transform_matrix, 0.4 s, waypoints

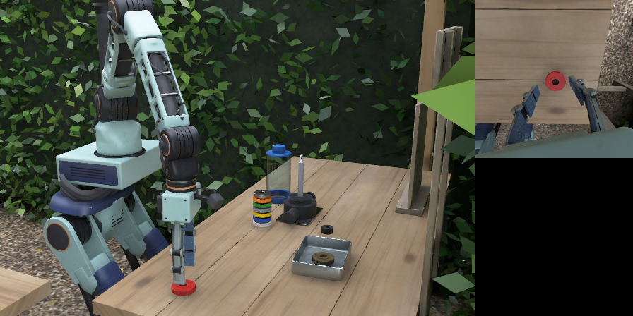R 402 -331 819, -1 1 -100, 19 -98 -1, 72. Base. Camera 877 -1241 1344, -34 90 -26, 93 35 -1
matrix: 0.982 0.187 -0.008 0.402 0.187 -0.982 0.006 -0.331 -0.007 -0.008 -1.000 0.819; gripper: 0.072
base: 0.000 0.000 0.000

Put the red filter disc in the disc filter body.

matrix: 0.984 0.178 -0.008 0.400 0.178 -0.984 0.006 -0.335 -0.007 -0.008 -1.000 0.785
